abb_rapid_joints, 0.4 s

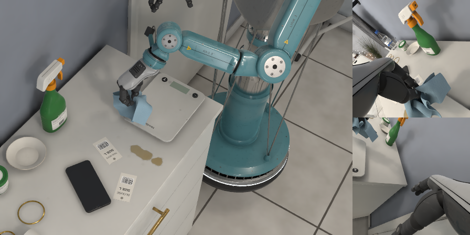R joints 12 -4 -50 120 -24 -102 41, 346 7 1004, 0 0 -100, 100 0 0, 96, tips 15 -12 123, 21 106 124, 4 106 125. L joints 28 32 -22 94 13 -79 44, 537 336 979, 0 0 -100, -91 -41 0, 0, tips 16 -37 125, 22 -50 126, 5 -50 126. Torso joints 442. Camera 749 1358 2233, -20 -59 -78, -97 23 8
T_ROB_R: MoveAbsJ [11.5,-3.9,-50.5,119.7,-24.1,-102.5,40.6], vmax, fine, tool0;
T_ROB_R: g_MoveTo 96.0;
T_ROB_R: Set_thumb [15.0,-12.0,123.1];
T_ROB_R: Set_index [21.2,105.6,124.3];
T_ROB_R: Set_middle [4.0,106.3,125.3];
T_ROB_L: MoveAbsJ [28.2,31.6,-21.5,93.8,12.9,-79.1,44.0], vmax, fine, tool0;
T_ROB_L: g_MoveTo 0.0;
T_ROB_L: Set_thumb [15.6,-37.1,125.1];
T_ROB_L: Set_index [21.8,-50.4,125.7];
T_ROB_L: Set_middle [4.6,-49.8,125.5];
Set_torso [441.5];

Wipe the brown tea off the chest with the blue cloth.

T_ROB_R: MoveAbsJ [11.5,-3.8,-50.5,119.6,-24.1,-102.4,40.6], vmax, fine, tool0;
T_ROB_L: MoveAbsJ [20.5,40.1,-13.3,95.9,15.1,-79.1,49.3], vmax, fine, tool0;
T_ROB_L: Set_thumb [21.3,-80.7,100.3];
T_ROB_L: Set_index [17.9,-22.4,110.4];
T_ROB_L: Set_middle [4.9,-36.5,116.9];
